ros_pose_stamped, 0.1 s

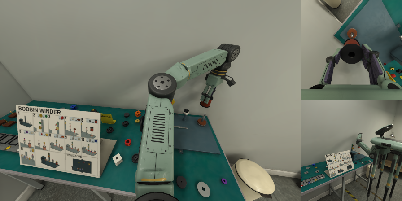R 782 -255 220, 3 1 -100, -71 70 -2, 56. Base. Camera 243 12 554, 80 11 -58, 14 -99 0
pose: {position: {x: 0.7815, y: -0.2546, z: 0.2196}, orientation: {x: -0.385, y: 0.923, z: -0.002, w: 0.016}}
gripper: {position: 0.0557}
base: {forward: 0.0000, left: 0.0000, turn_left: 0.000}

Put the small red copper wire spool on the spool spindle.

pose: {position: {x: 0.7770, y: -0.2583, z: 0.2156}, orientation: {x: -0.385, y: 0.923, z: -0.002, w: 0.016}}
gripper: {position: 0.0469}
